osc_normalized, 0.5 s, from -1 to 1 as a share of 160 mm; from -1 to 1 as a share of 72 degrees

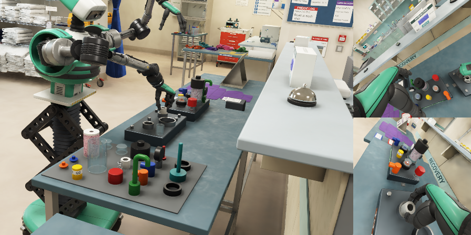R 465 30 96, -1 3 -100, 61 80 1, 27, tips 16 25 124, 24 68 126, 6 67 125, -10 43 56, -22 42 51. L 427 252 447, 0 0 -100, -100 0 0, 96, tips 15 12 123, 21 -106 124, 4 -106 125, -13 -107 122, -28 -104 102. Base. Camera 818 -1459 575, -18 93 -33, 97 21 8

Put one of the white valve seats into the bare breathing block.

[0.002, 0.001, -0.084, 0.002, 0.003, 0.000, 0.74, -0.002, -0.006, 0.002, 0.000, 0.000, 0.000, 0.000, 0.000, 0.000, 0.000, 0.000, 0.000, 0.000, 0.000, 0.000, 0.000, 0.000, 0.000, 0.000, 0.000, 0.000, -1.00, 0.000, 0.000, 0.000, 0.000, 0.000, 0.000, 0.000, 0.000, 0.000, 0.000, 0.000, 0.000, 0.000, 0.000, 0.000, 0.000, 0.000, 0.000]
